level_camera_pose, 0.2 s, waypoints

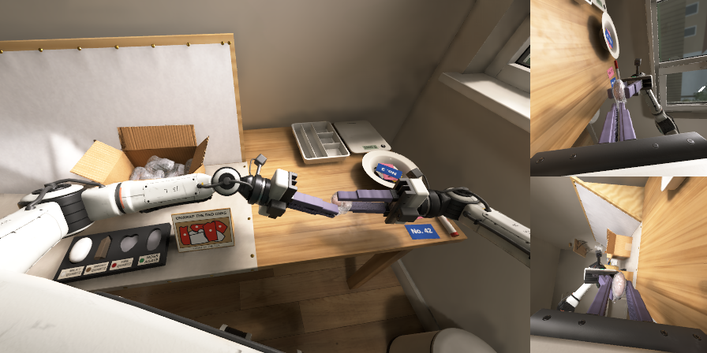R 192 412 287, -99 11 10, 10 99 -1, 33. L 160 410 258, 95 31 -9, 31 -95 -3, 5. Base. Head 15 48. Camera 530, 0 74 67, 100 0 0
R548603322401511510510599499033 L540603315595531491531405497005 B500500500 E500500

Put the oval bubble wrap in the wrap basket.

R548603322401511510510599499000 L540602315595531491531405497000
